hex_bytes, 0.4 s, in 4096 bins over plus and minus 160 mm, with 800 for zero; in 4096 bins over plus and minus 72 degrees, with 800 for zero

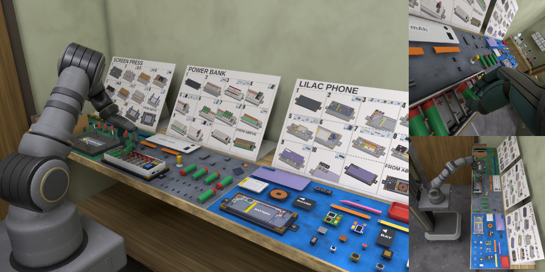R -253 429 992, -2 100 -2, 96 1 -29, 14, tips 13 25 104, 17 52 105, 3 52 105. Base. Camera 494, -1 37 93, 100 2 0

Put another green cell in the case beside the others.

84E6EA8C58057FC95DFF4800800800800800800800800800800800800
